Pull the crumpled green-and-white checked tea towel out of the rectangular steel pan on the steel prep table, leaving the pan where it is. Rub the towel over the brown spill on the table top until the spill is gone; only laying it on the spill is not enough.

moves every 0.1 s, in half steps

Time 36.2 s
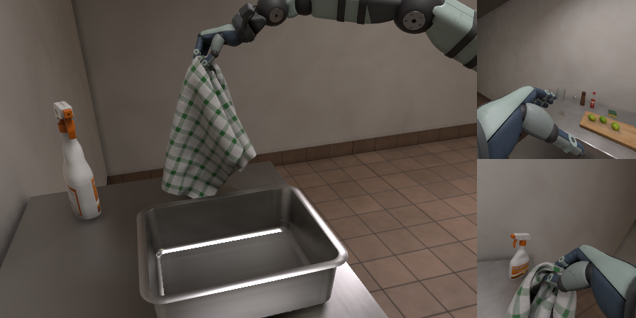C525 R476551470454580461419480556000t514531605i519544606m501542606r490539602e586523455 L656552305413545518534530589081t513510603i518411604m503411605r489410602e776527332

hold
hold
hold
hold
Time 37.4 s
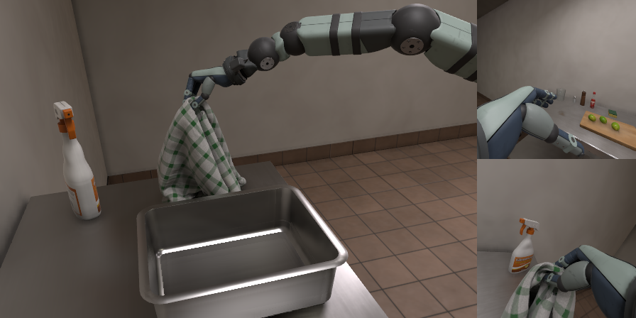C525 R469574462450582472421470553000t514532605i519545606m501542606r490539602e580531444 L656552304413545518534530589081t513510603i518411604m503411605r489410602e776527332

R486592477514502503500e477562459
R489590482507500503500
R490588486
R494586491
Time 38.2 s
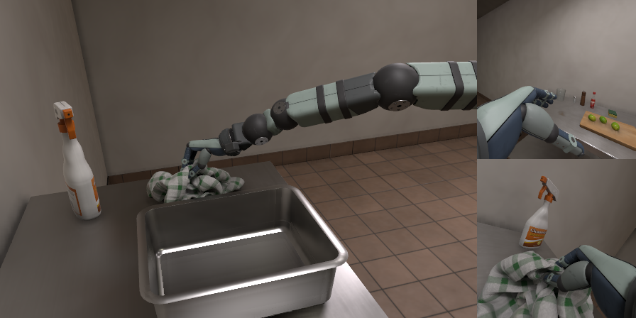C525 R465612457449583477421466551000t514532605i519545606m501542606r489539602e574557440 L656552305413545518534530589081t513510603i518411604m503411605r489410602e776527332

R504538501t499485502i500522502m500525503r497529505
R504516501t499461499i501539500m501544500r500547500
Rt499454497i499544496m501543498r499539498
Rt499464495i499529495m502527497r502524496
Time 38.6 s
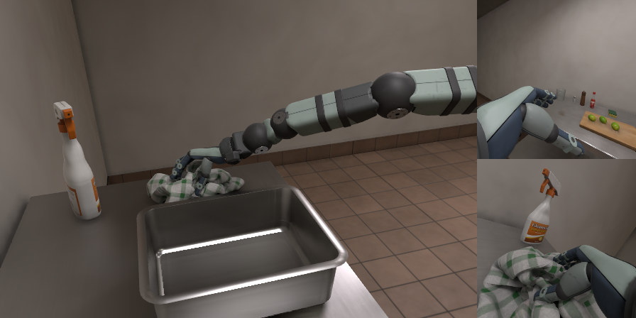C525 R465616457449583477421466551074t513497605i518583606m502584607r487583604e574561441 L657552305413545518534530589081t513510603i518411604m503411605r489410602e776527332

Rt500481495r502511497
Rt500493498i500504499
Rt500499500
Rt500503501
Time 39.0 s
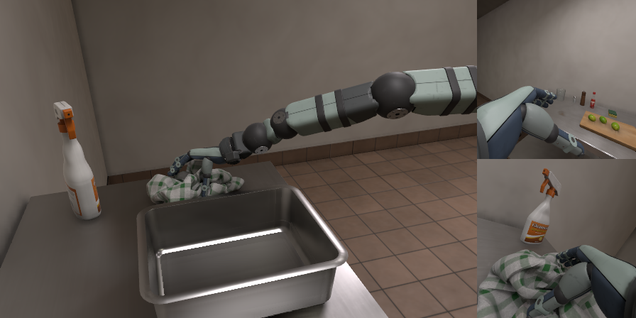C525 R465616457449583477421466551080t513486602i518588604m503589606r490590602e574561441 L656552305413545518534530589081t513510603i518411604m503411605r489410602e776527332

R504494499
hold
hold
R504498501
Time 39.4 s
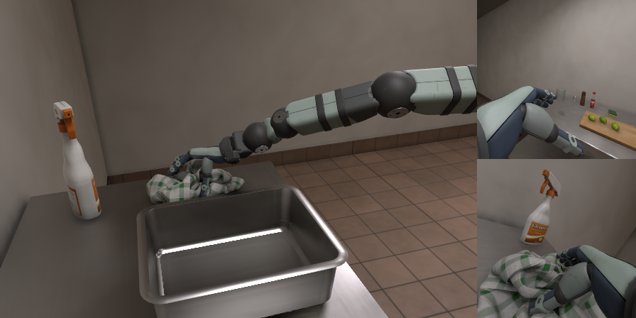C525 R465615457449583477421466551080t513489603i518589604m503589606r490590602e574561440 L656552305413545518534530589081t513510603i518411604m503411605r489410602e776527332

hold
R506492501
R508476500
R514454499
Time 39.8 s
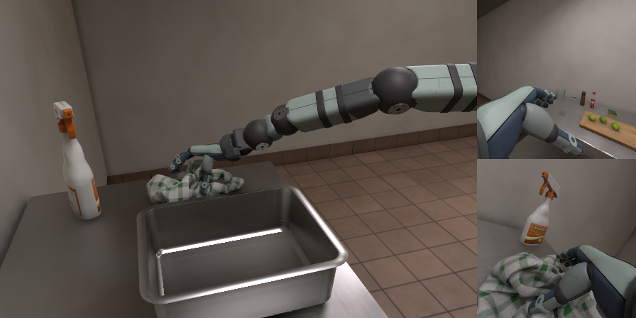C525 R466613457449583477421466551080t513489603i518589604m503589606r490590602e574558440 L656552305413545518534530589081t513510603i518411604m503411605r489410602e776527332

R523430496e506434469
R533418496e513422462
R541416498e521418463
R549418499495504493500e526416470
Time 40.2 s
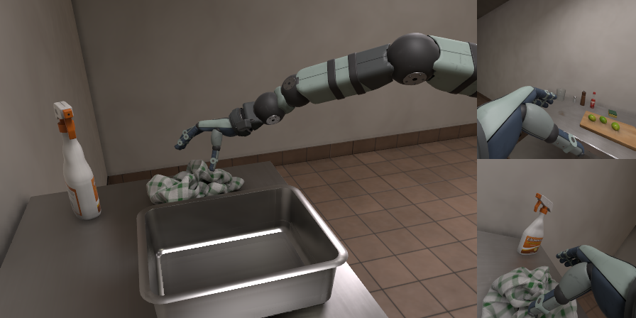C525 R473596456449583477421467552080t513489603i518589604m503589606r490590602e577542432 L657552304413545518534530589081t513510603i518411604m503411605r489410602e776527332

R557420498485510483500e534412480
R565422498480514478500e541412485
R574426497478516478500
R570436495481514480500
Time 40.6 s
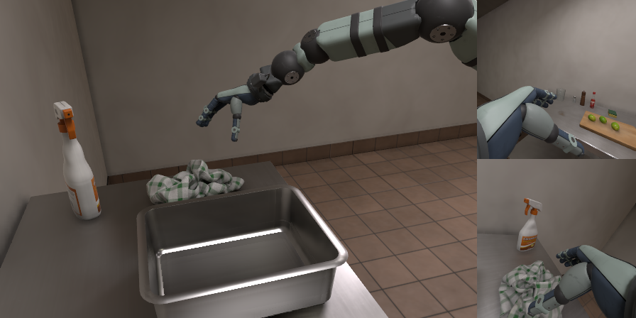C525 R487580455459586469424487564080t513489603i518589604m503589606r490590602e586523429 L656552305413545518534530589081t513510603i518411604m503411605r489410602e776527332

R554456496486508485500
R531476498492504490500
R512490502
hold
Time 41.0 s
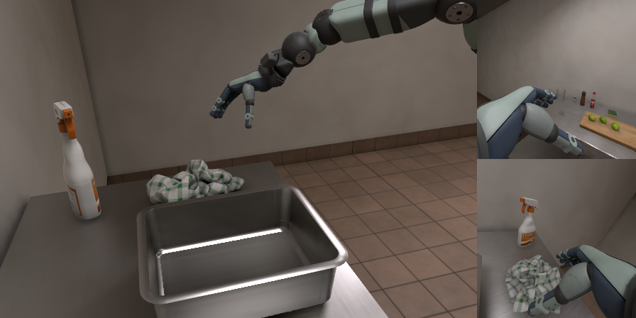C525 R493575455463587466425495566080t513489603i518589604m503589606r490590602e591515429 L657552305413545518534530589081t513510603i518411604m503411605r489410602e776527332

hold
hold
hold
hold
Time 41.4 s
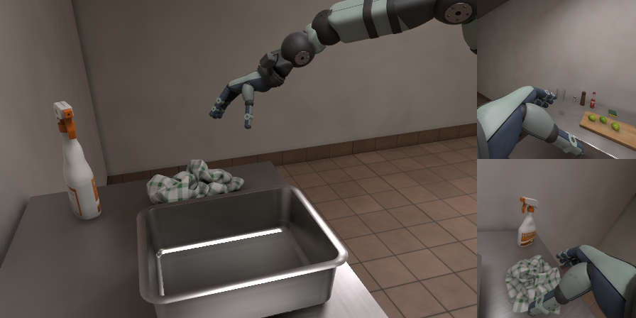C525 R493576455464587466425495566080t513489603i518589604m503589606r490590602e591515429 L657552305413545518534530589081t513510603i518411604m503411605r489410602e776527332

hold
R502498500
hold
hold
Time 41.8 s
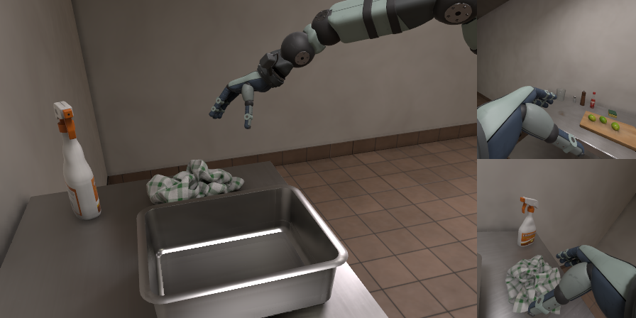C525 R492576455464587466425495566080t513489603i518589604m503589606r490590602e591515429 L656552305413545518534530589081t513510603i518411604m503411605r489410602e776527332

hold
hold
hold
hold
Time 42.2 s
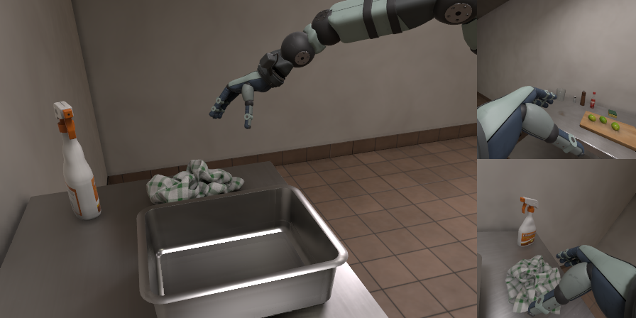C525 R492576455464587466425495566080t513489603i518589604m503589606r490590602e591515429 L657552305413545518534530589081t513510603i518411604m503411605r489410602e776527332

hold
hold
hold
hold
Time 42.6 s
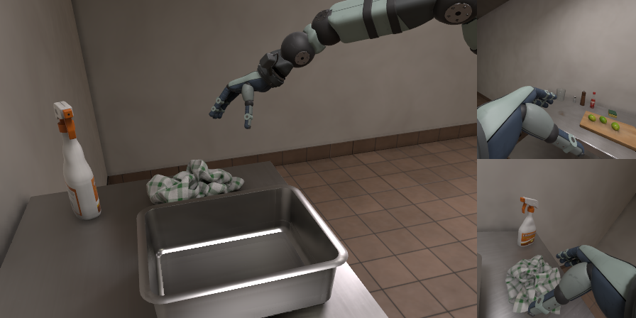C525 R492576455464587466425495566080t513489603i518589604m503589606r490590602e591515429 L657552305413545518534530589081t513510603i518411604m503411605r489410602e776527332

done
